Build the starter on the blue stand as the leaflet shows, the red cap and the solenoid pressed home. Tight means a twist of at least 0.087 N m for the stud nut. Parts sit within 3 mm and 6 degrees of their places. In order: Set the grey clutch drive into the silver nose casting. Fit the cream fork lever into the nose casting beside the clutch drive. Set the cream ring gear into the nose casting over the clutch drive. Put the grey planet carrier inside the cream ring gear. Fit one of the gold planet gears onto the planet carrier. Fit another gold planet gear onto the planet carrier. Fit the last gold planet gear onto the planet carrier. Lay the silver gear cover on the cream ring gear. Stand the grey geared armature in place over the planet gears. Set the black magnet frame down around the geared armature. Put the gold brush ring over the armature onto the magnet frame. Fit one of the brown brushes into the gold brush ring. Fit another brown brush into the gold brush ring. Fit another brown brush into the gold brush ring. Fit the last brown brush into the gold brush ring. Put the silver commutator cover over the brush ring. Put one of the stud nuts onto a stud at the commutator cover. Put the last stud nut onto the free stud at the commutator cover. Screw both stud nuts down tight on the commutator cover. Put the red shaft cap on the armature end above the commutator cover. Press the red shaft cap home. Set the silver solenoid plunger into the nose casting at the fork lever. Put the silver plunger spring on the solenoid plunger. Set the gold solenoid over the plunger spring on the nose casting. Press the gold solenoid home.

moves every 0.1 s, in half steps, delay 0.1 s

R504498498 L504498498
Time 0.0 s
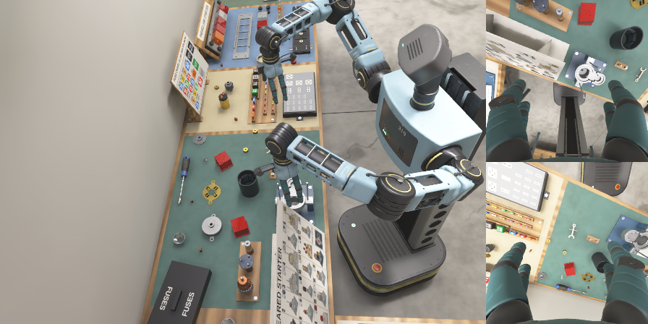C552 R492753522500600500527500404112t519434631i519566631m481566631r481434631e557705563 L495753414500600499472501596112t519566631i519434631m481434631r481566631e558711371

R504492500 L504494498
R504480500e498480498 L504480498e498484502
R502460500e498462498 L502462500e498464502
R502442498e498444496 L502442500e498446504
R504432498e498438496 L504434500e498440504
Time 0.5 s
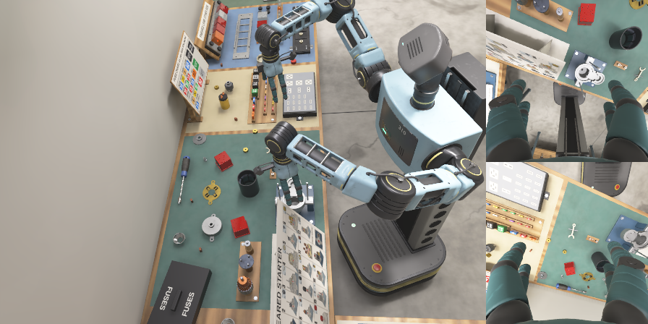C552 R492750522500600500527500404112t519434631i519566631m481566631r481434631e557703563 L495751414500600499472501596112t519566631i519434631m481434631r481566631e558709371

R504432498e498436496 L504432498e498440504
R504440498e498440498 L504440498e498442502
R504458498e498450500 L502458498e498452498
hold
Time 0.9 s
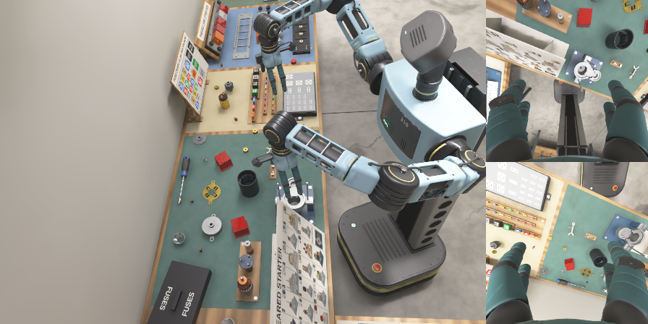C552 R492740522500600500527500404112t519434631i519566631m481566631r481434631e557694563 L495740414500600499472501596112t519566631i519434631m481434631r481566631e558700372

R502490500
R502496500
hold
hold
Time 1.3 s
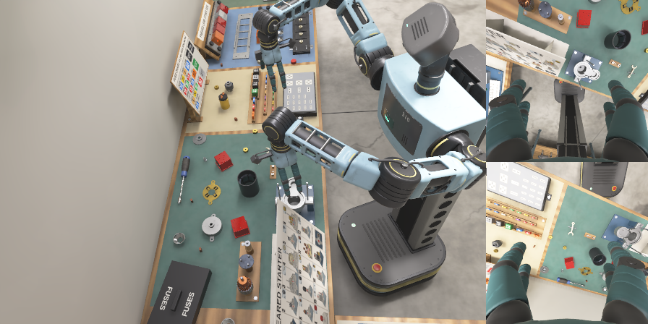C552 R492737522500600500527500404112t519434631i519566631m481566631r481434631e557690563 L495738414500600499472501596112t519566631i519434631m481434631r481566631e558696371

hold
B500495502
L504498500 B501486505
B501474509
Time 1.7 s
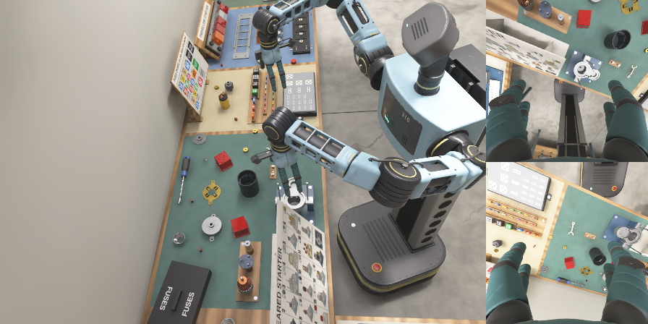C552 R492737522500600500528500404112t519434631i519566631m481566631r481434631e556690563 L495738414500600499471500596112t519566631i519434631m481434631r481566631e558696372

L501498508 B502464513
B502455516
B503449518
B503444520
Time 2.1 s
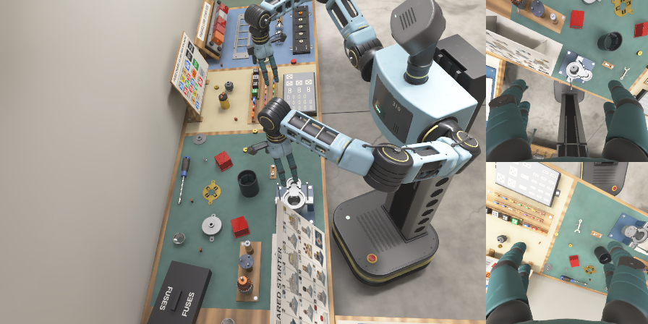C552 R484737532500600500531500405112t519434631i519566631m481566631r481434631e548690574 L492738424500600499468501595112t519566631i519434631m481434631r481566631e556696383

B503442521
B503441521
B503444520
B503449518
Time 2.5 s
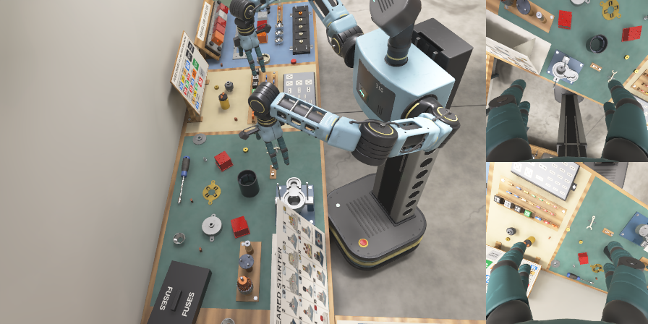C552 R472737547500600500537500407112t519434631i519566631m481566631r481434631e534690592 L486738440500600499462501593112t519566631i519434631m481434631r481566631e553696401

B502456516
B502464513
B501474510
B501485505
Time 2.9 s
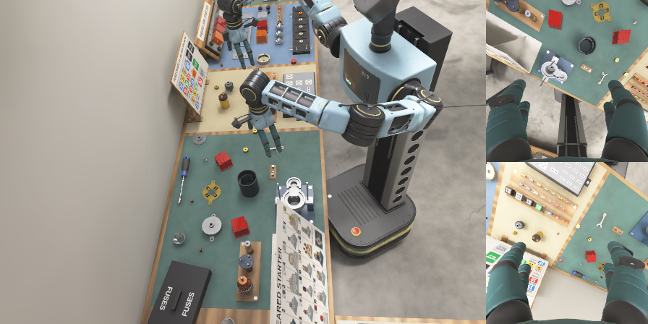C552 R462737557500600500541500409112t519434631i519566631m481566631r481434631e521690606 L481738451500600499458501591112t519566631i519434631m481434631r481566631e549696416

hold
hold
hold
hold
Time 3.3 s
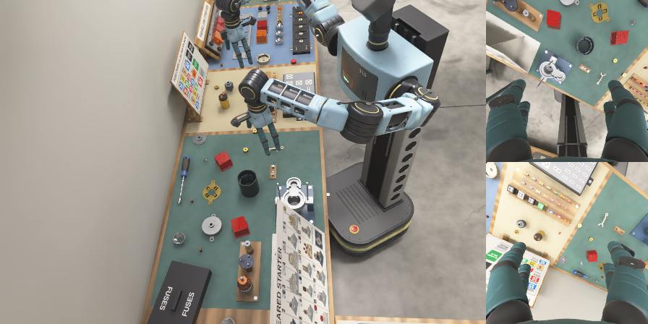C552 R461737558500600500541500409112t519434631i519566631m481566631r481434631e519689609 L480738452500600499458501591112t519566631i519434631m481434631r481566631e549696419

hold
hold
hold
hold
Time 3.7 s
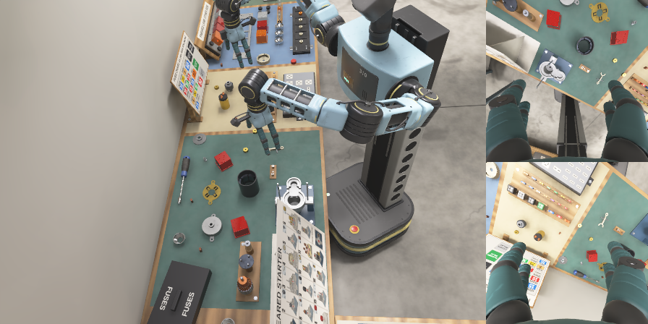C552 R461737559500600500541500409112t519434631i519566631m481566631r481434631e519690609 L480738452500600499458501591112t519566631i519434631m481434631r481566631e548696419

hold
R500500498
R484512499494496504500
R452532498482488507500e476540511
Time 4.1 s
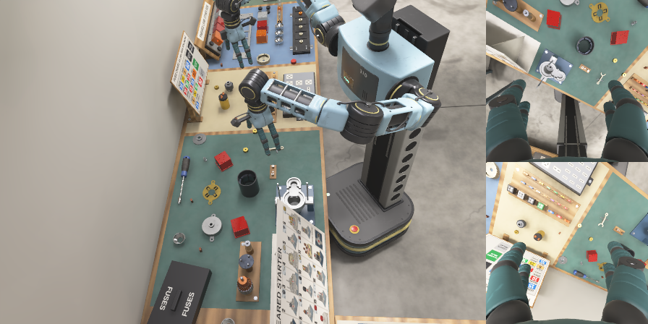C552 R461737558500600500542500409112t519434631i519566631m481566631r481434631e519690609 L480738452500600499458501591112t519566631i519434631m481434631r481566631e548696419

R414564505469482515500e461578523
R377600523459480522500e455616532
R352642562457486530500e466648541
R351680618462494539500e490668548
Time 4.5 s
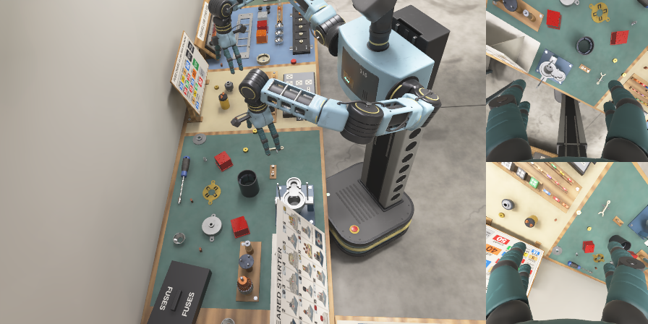C552 R444750560492598480551487415112t519434631i519566631m481566631r481434631e512705613 L480738452500600499458501591112t519566631i519434631m481434631r481566631e548696419

R375710679476506541500
R419724729492516542500e554662550
R470714749509522534500e576634543
R511682735519522527500e579602533
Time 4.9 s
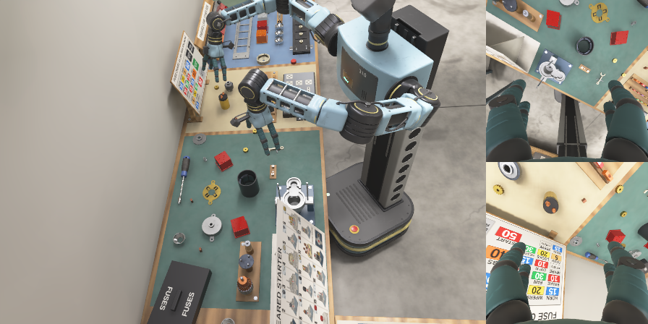C552 R426779585475592470552486415112t519434631i519566631m481566631r481434631e514724619 L480738452500600499458501591112t519566631i519434631m481434631r481566631e548696419

R531630683521518517500
R528572613
R518532553510506504500
hold
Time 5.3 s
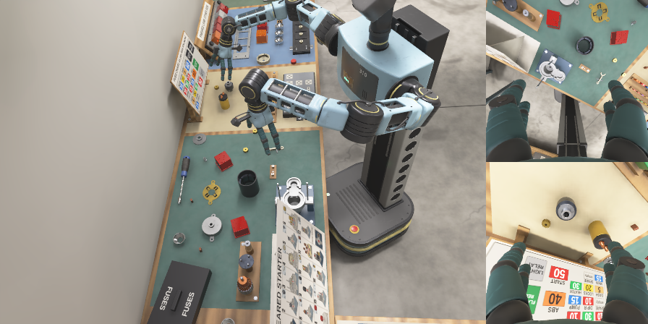C552 R429800613464591480545498411112t519434631i519566631m481566631r481434631e525738623 L480737452500600499458501591112t519566631i519434631m481434631r481566631e548696419

hold
hold
hold
hold
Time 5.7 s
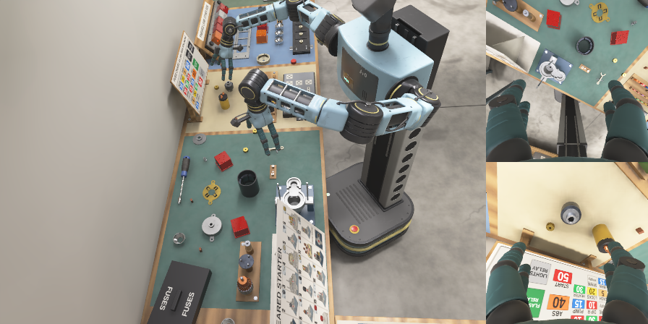C552 R429800614464591482544500410112t519434631i519566631m481566631r481434631e526739623 L480738452500600499458501591112t519566631i519434631m481434631r481566631e548696419

hold
R506496498
R506494498
hold
hold
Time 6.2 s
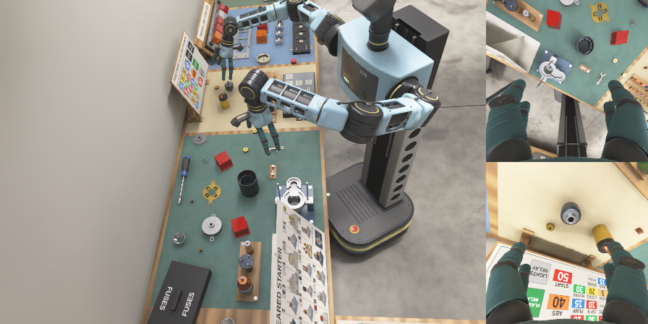C552 R430800614464591482544500410112t519434631i519566631m481566631r481434631e526739623 L480738452500600499458501591112t519566631i519434631m481434631r481566631e548696419

hold
R504516498t500502500i500498500m500498500r500502500 L519504483500492500500
R504534498t500512500i500488500m500488500r500512500 L535510463500484500500
R504544498502500500500 L556518436500474500500
R504540498t500511500i500489500m500489500r500511500 L571524417500468500500
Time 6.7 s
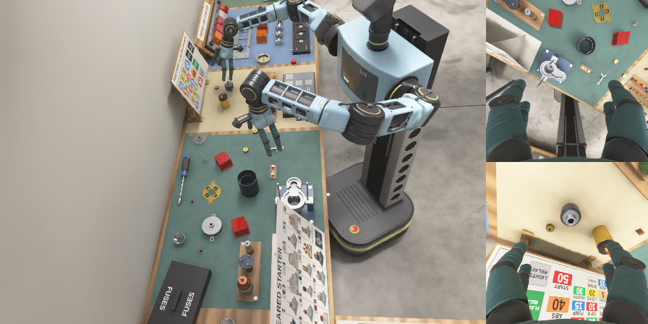C552 R430802614464591482544500410109t519438631i519563631m481563631r481437631e526739623 L482738450500600499455501589112t519566631i519434631m481434631r481566631e550696417

R504526498t500511499i500490499m500490499r500510499 L584528403500462500500
Rt500511500i500489500m500489500r500511500 L590530397500458500500
Rt500511500i500489500m500489500r500511500 L594532396500456498500e599516422
Rt500512500i500488500m500488500r500512500 L594534394500456498500
